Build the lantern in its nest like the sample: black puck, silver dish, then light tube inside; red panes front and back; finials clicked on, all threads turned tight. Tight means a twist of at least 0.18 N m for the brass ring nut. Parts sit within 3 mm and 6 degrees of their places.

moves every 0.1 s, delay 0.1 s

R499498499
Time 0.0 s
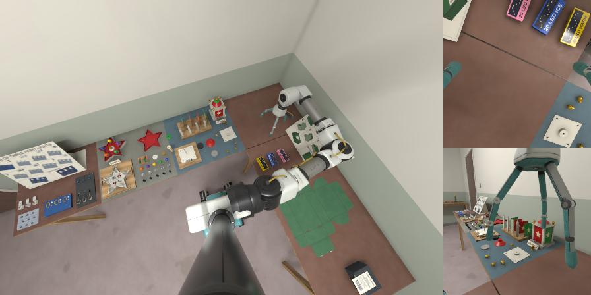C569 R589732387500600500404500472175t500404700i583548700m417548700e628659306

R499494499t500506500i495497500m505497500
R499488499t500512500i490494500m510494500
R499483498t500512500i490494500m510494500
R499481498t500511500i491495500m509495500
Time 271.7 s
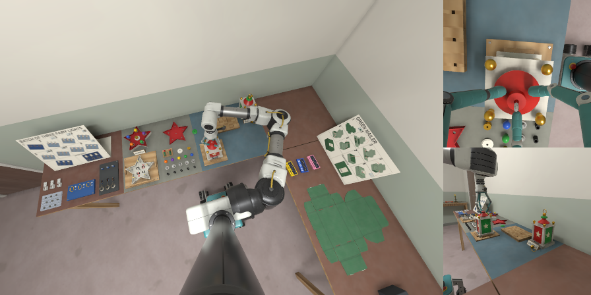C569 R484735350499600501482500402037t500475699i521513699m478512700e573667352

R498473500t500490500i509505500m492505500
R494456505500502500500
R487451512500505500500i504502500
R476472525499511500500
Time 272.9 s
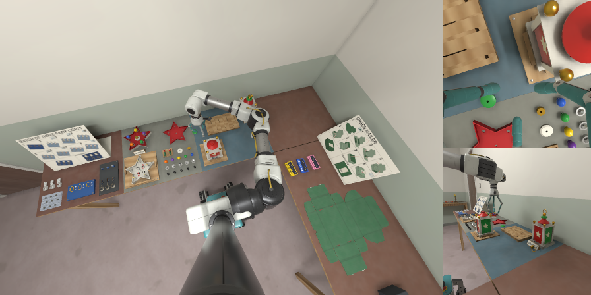C569 R460743378500600498445498416057t500465699i530518700m470517700e548669355

R463550541502518500500
R464550539502517500500
R468548535502515500500
R477543524502511500500
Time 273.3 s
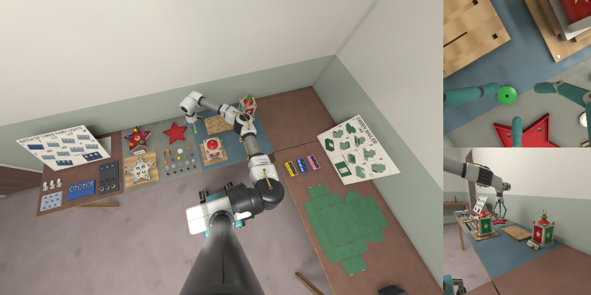C569 R448760392500600498429499429057t500465699i530518700m470517700e529676352

R487535513501507500500
R495522505
R499511502
R500503500
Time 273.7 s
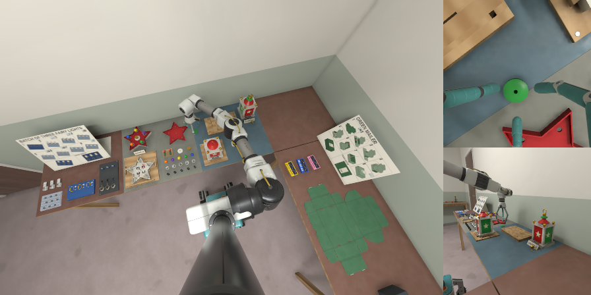C569 R444772397500600498424499435057t500465699i530518700m470517700e516680348

hold
hold
R500499499501500500500
hold
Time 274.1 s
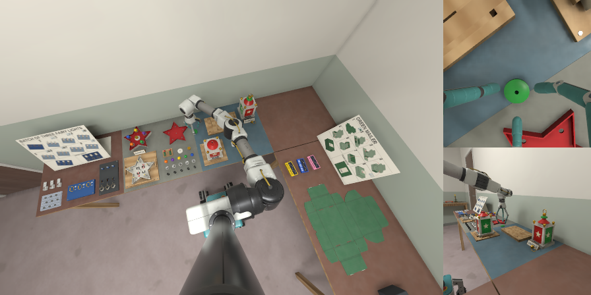C569 R444772397500600499424499435057t500465699i530518700m470517700e516681348

hold
hold
R498509498
R498519498
R498526498
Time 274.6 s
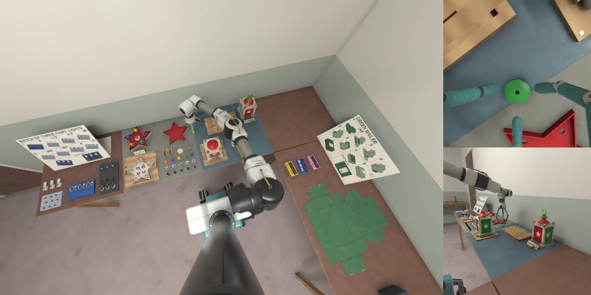C569 R444773397500600500424500435057t500465699i530518700m470517700e516681348

R499524498
R499516499
hold
hold
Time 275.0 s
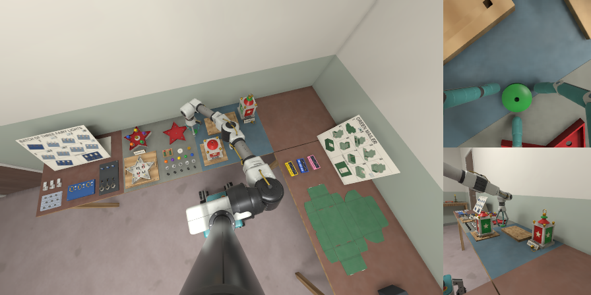C569 R443781397500600499424500435057t500465699i530518700m470517700e512684345

hold
hold
Rt500505500i496497500m505497500
hold
Rt500505500i496497500
